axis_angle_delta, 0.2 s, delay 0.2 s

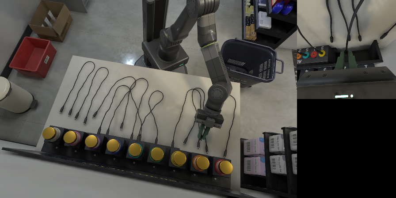R 679 -218 84, 52 -48 -71, 69 73 0, 10. Base. Camera 662 -495 882, -30 17 -94, 47 88 1

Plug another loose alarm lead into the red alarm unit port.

position: -5.8 -8.0 0.1; rotation: -0.06 0.10 0.99 2.9; gripper: 0.0
base: 0.0 0.0 0.0
